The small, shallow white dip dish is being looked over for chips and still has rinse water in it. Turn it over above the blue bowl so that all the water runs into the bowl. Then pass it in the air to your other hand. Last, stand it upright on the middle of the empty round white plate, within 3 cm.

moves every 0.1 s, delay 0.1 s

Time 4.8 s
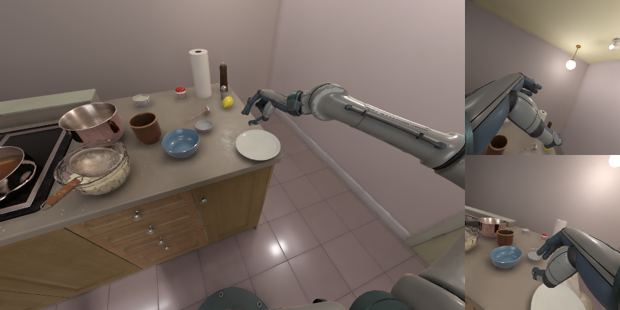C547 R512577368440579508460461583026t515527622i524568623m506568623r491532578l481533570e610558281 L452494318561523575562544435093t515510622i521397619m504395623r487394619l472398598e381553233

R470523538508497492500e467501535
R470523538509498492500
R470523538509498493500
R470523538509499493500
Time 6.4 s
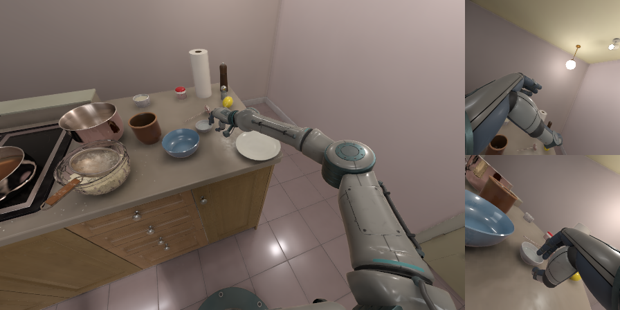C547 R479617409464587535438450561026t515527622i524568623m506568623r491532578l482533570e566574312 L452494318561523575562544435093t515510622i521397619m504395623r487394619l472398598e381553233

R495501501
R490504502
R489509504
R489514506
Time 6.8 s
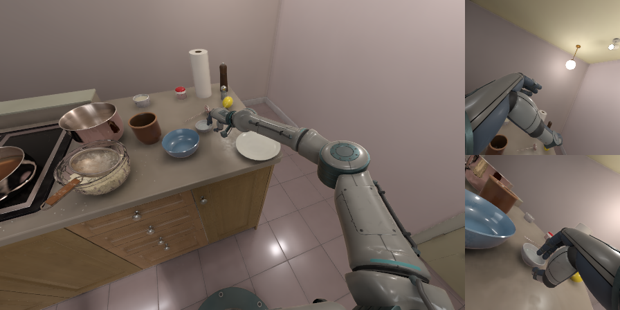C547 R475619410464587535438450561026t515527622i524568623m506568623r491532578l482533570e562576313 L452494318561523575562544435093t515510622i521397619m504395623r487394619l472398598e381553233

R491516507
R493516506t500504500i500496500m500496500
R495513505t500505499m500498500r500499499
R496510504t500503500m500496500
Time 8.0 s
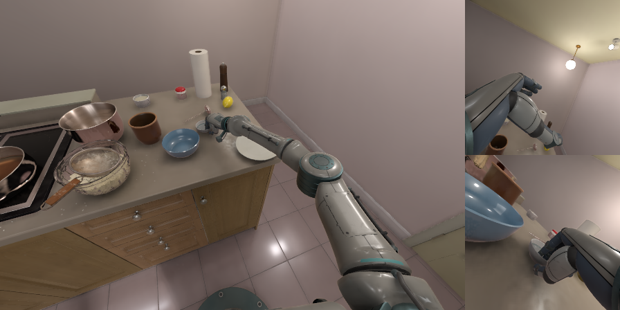C547 R471627413464587535439450561009t515535622i524559622m506559623r491531578l482532570e554585313 L452494318562523575562544435093t515510622i521397619m504395623r487394619l472398598e381553233

Rm500495500
Rt500504499i500497499m500498499
Rt500509498i499494499m499497498r500500497l501499499
Rt501514496i499493498m499495497r500499496l501499496
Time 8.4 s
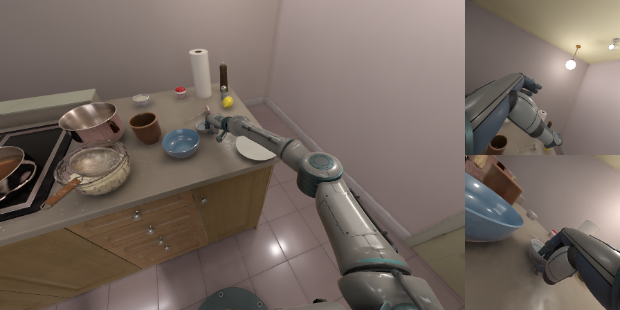C547 R471627413464587535438450561007t515536622i524558622m506557623r491531578l482532570e554585313 L452494318562523575562544435093t515510622i521397619m504395623r487394619l472398598e381553233

Rt501513495r500499496l502499496
Rt501508497i499496499m500496498r500499496l502499496
Rt501508497r500499496l502500496
Rr500499496l501499496
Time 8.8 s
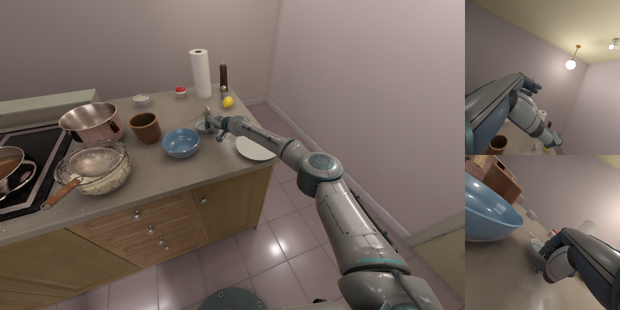C547 R471627413464587535439450561006t515537622i523559622m506557623r492530573l483531564e554585313 L452494318561523575562544435093t515510622i521397619m504395623r487394619l472398598e381553233

Rr500499496l501499496
R500499500r500499496l500500497
R500497500
R500495500r500499496l500500498
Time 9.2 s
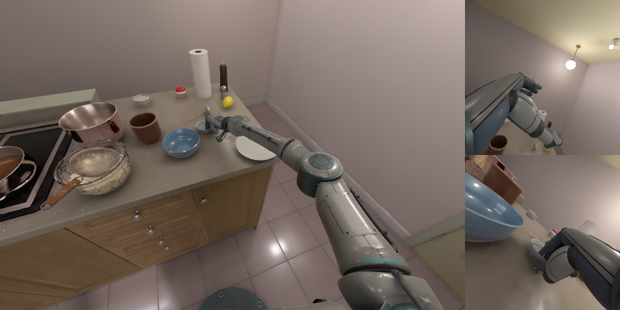C547 R471627413464587535438450561006t515537622i523559622m506557623r492529569l483530560e554584313 L452494318561523575562544435093t515510622i521397619m504395623r487394619l472398598e381553233

R500493500
R500493500r500500496l500501498
R500495500
Rt501510497i499495499r500500497
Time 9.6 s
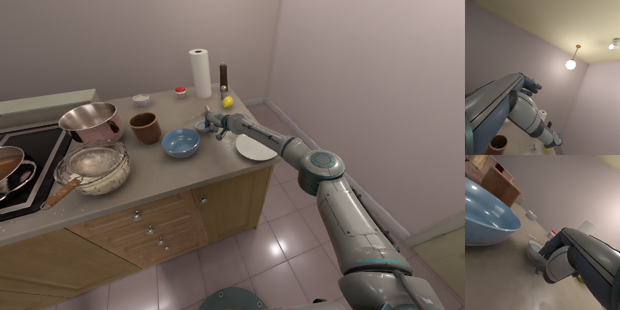C547 R471625413464587535438450561006t515536622i523559622m506557623r492528566l483531557e554583313 L452494318562523575562544435093t515510622i521397619m504395623r487394619l472398598e381553233

Rt501511496i499494499m500495498r500500497
Rt501513495i499493498m500494497
R500498500t502515494i499493498m499493497r500501498
R499491499501498501500t503517493i499492498m499491496
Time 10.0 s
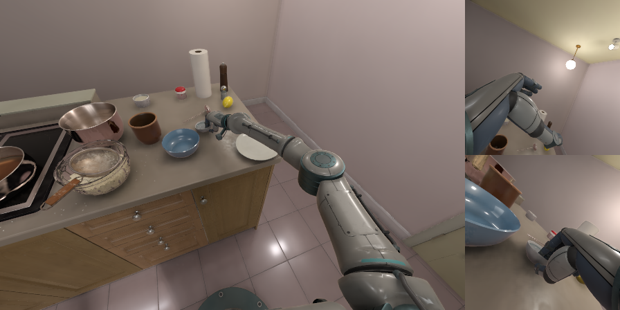C547 R471624413464587535438450561006t514537622i523558622m507557623r492528564l483531557e554583313 L452494318562523575562544435093t515510622i521397619m504395623r487394619l472398598e381553233

R499483497502497502500t503518493e507502501
R499474496502496504500
R498466494502494505500
R493463486503492505500
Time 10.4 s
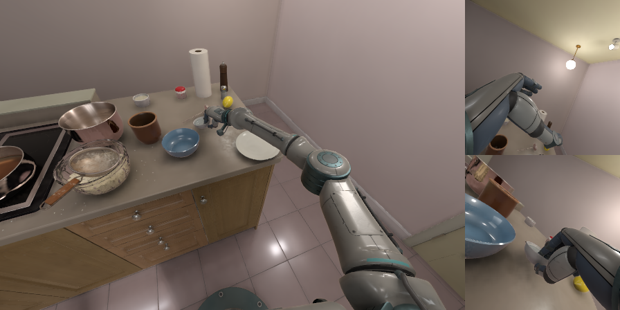C547 R471615412459584535438446557005t514537622i523557622m507557623r492529564l483531557e557582313 L452494318562523575562544435093t515510622i521397619m504395623r487394619l472398598e381552233

R488469478502490505500
R483481470501488504500
R479494463501487502500
R477501460500488501500
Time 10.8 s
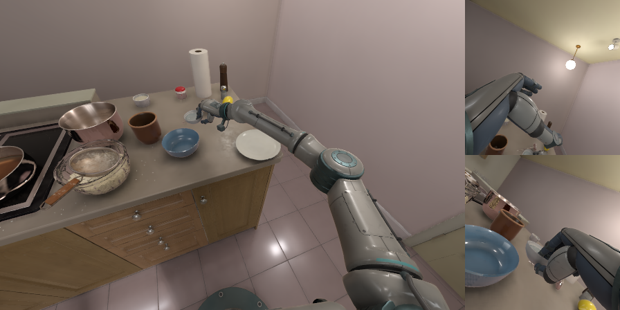C547 R463605398449581529431441543005t514537622i523557622m507557623r492529564l483531557e564581313 L452494318562523575562544435093t515510622i521397619m504395623r487394619l472398598e381552233

R477503461499488501500
R479503464500489500500e502510499
R482503469500490500500t503519492i499491497m499491496e500510499
R487502478500493501500
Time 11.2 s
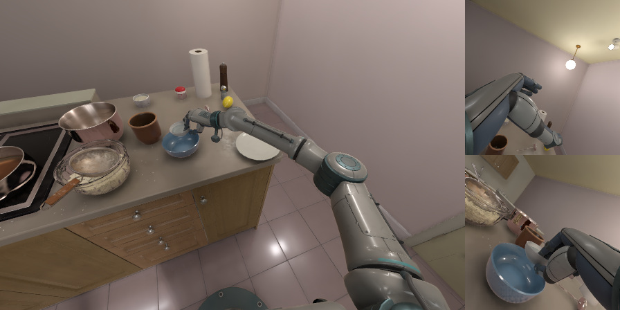C547 R454606383445581520426441532005t514537622i524557622m507557623r492529564l483531557e566585312 L452494318562523575562544435093t515510622i521397619m504395623r487394619l472398598e381553233

R491502484500495501500
R496500492499497500500
hold
hold
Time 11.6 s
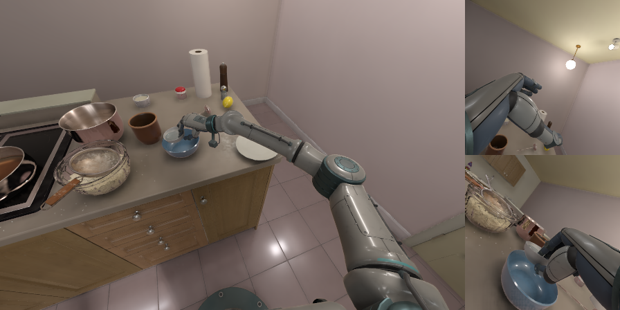C547 R452607378444581517424441528005t514537622i524556621m506557623r492529564l483531557e565585312 L452495318562523575562544435093t515510622i521397619m504395623r487394619l472398598e381553233

hold
hold
hold
hold
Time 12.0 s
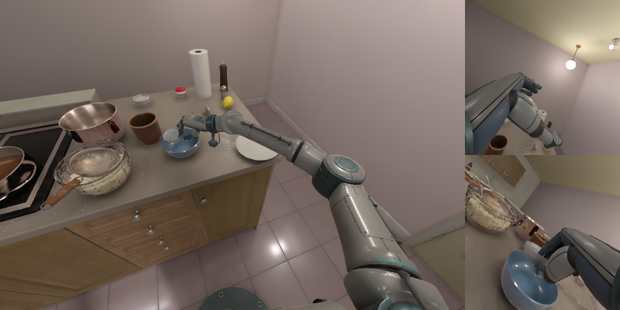C547 R452607378444581517424441528005t514537622i524556621m506557623r492529564l483531557e565585312 L452495318562523575562544435093t515510622i521397619m504395623r487394619l472398598e381553233

hold
hold
hold
hold
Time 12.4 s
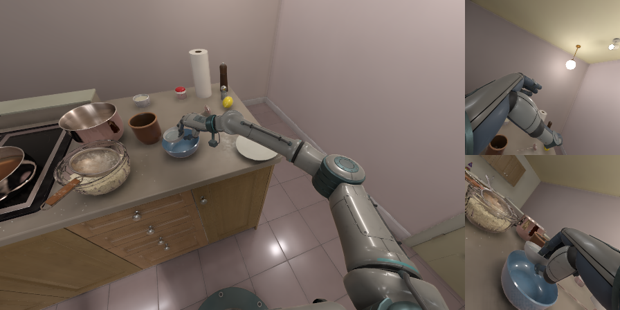C547 R452607378444581517424441528005t514537622i524556621m506557623r492529564l483531557e565585312 L452494318562523575562544435093t515510622i521397619m504395623r487394619l472398598e381553233

hold
hold
hold
hold
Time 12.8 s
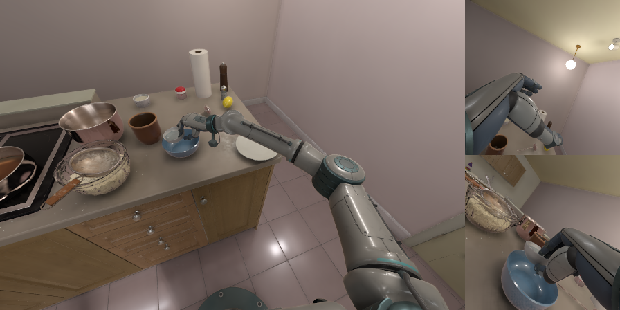C547 R452607378444581517424441528005t514537622i524556621m506557623r492529564l483531557e565585312 L452495318562523575562544435093t515510622i521397619m504395623r487394619l472398598e381553233

hold
hold
hold
hold
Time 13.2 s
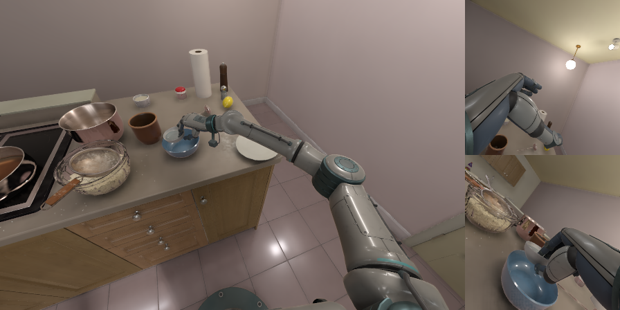C547 R452607378444581517424441528005t514537622i524556621m506557623r492529564l483531557e565585312 L452495318562523575562544435093t515510622i521397619m504395623r487394619l472398598e381553233

hold
hold
hold
Rt505519492i498493498m499490495
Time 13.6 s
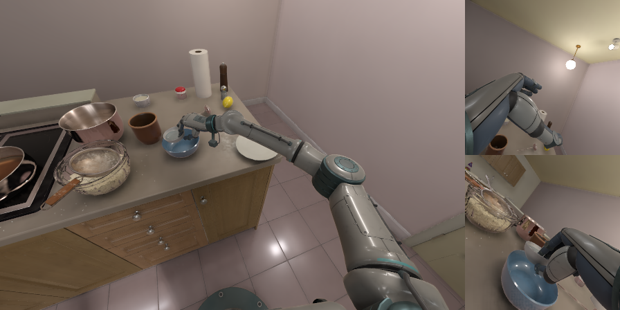C547 R452607378444581517424441528005t514537622i524556621m506557623r492529564l483531557e565585312 L452495318562523575562544435093t515510622i521397619m504395623r487394619l472398598e381553233

hold
hold
hold
hold
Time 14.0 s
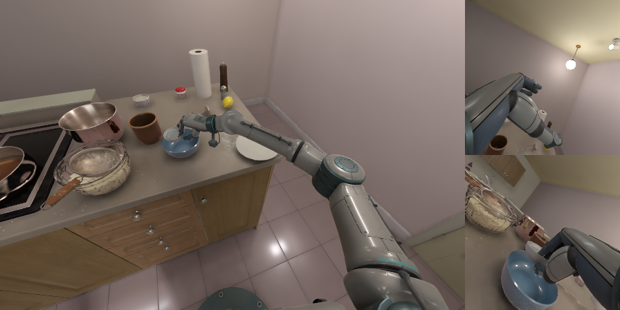C547 R452607378444581517424441528005t515536622i524557622m506556622r492529564l483531557e565585312 L452495318562523575562544435093t515510622i521397619m504395623r487394619l472398598e381553233

hold
hold
hold
hold
